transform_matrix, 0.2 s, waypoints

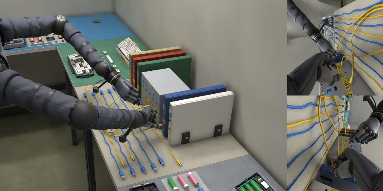R 689 -163 66, 79 1 -61, -1 100 0, 0, tips 14 37 125, 16 57 126, 7 44 64, -10 43 57, -22 41 52. L 655 -21 114, 79 -12 -60, 15 99 1, 8, tips 15 -30 124, 15 -64 126, 6 -43 74, -10 -40 66, -21 -39 60. Base. Camera 167 -1375 983, 31 81 -50, 94 -35 1
right matrix: -0.607 -0.014 0.795 0.689 -0.011 1.000 0.010 -0.163 -0.795 -0.003 -0.607 0.066; gripper: 0.000; thumb: 0.014 0.037 0.125; index: 0.016 0.057 0.126; middle: 0.007 0.044 0.064; ring: -0.010 0.043 0.057; little: -0.022 0.041 0.052
left matrix: -0.591 0.153 0.792 0.655 0.097 0.988 -0.118 -0.021 -0.801 0.007 -0.599 0.114; gripper: 0.008; thumb: 0.015 -0.030 0.124; index: 0.015 -0.064 0.126; middle: 0.006 -0.043 0.074; ring: -0.010 -0.040 0.066; little: -0.021 -0.039 0.060
base: 0.000 0.000 0.000

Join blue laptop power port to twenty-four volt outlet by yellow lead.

right matrix: -0.607 -0.027 0.794 0.694 -0.019 1.000 0.020 -0.163 -0.794 -0.003 -0.607 0.067; thumb: 0.015 0.048 0.121; index: 0.018 0.046 0.122; middle: 0.007 0.045 0.063; little: -0.021 0.041 0.052
left matrix: -0.591 0.153 0.792 0.655 0.097 0.988 -0.118 -0.021 -0.801 0.007 -0.599 0.115; thumb: 0.015 -0.030 0.125; middle: 0.007 -0.043 0.073
